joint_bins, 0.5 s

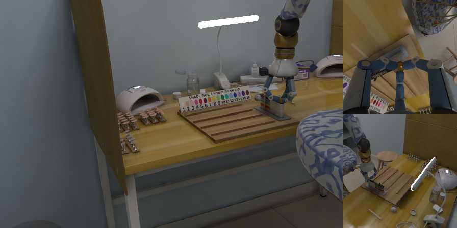R joints 0 23 7 125 -1 30 -118, 429 50 71, 2 5 -100, -58 82 3, 12, tips 0 -14 131, 13 7 131, -12 7 131. Torso joints 473. Base. Camera -647 690 477, 92 -22 -33, -26 -96 -8

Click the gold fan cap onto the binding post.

128 127 128 128 128 129 128 0 128 128 128 128 128 128 128 128 128 128 128 128 128
